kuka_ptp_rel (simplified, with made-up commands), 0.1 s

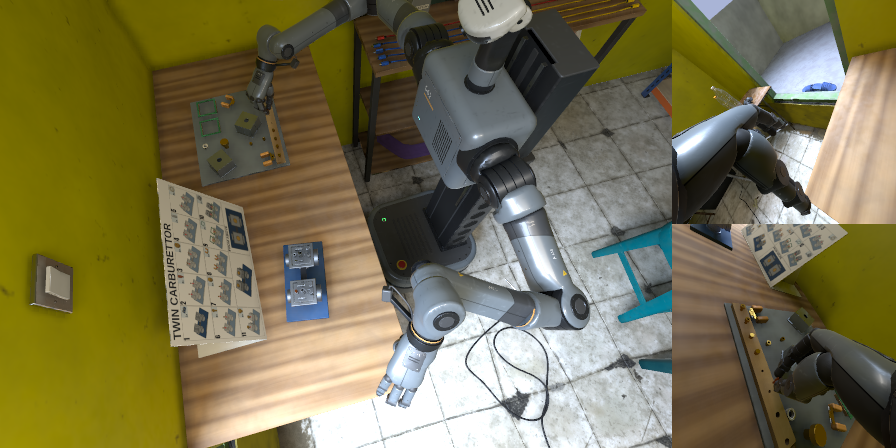R joints 4 83 -9 109 94 -53 -21, 531 -391 64, 0 0 -100, 79 62 0, 0, tips 16 38 124, 24 56 125, 6 44 67, -13 42 59. L joints -15 71 34 130 51 -103 65, 423 509 239, 1 0 -100, -64 -77 0, 96, tips 17 13 122, 29 -106 123, 6 -107 125, -18 -107 121. Torso joints 606. Base. Camera 523 502 1064, -8 -38 -92, -96 29 -3

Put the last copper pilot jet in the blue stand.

R: PTP_REL {A1 1.71, A2 -0.04, A3 -1.21, A4 2.44, A5 -2.13, A6 -0.22, A7 3.93}
